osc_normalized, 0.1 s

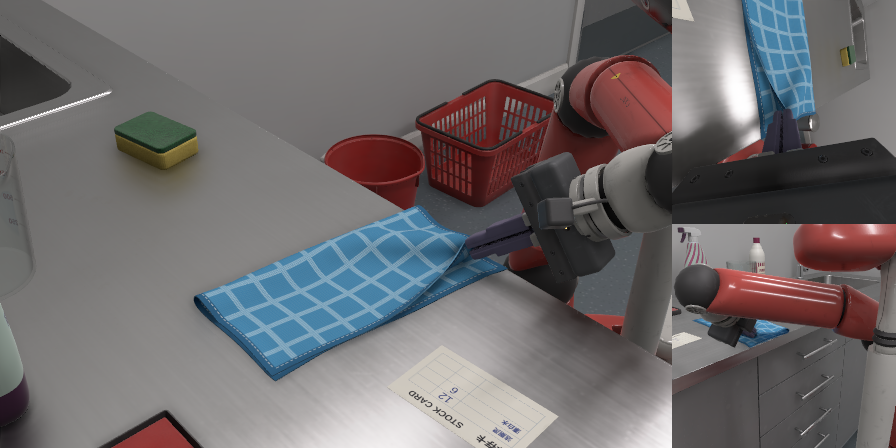R 200 367 940, 73 -33 -59, 44 -44 78, 2. Camera 286 1083 1452, 7 -82 -56, -100 -7 -2

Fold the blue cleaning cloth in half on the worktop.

[0.001, -0.002, -0.003, 0.000, 0.000, 0.000, 0.72]
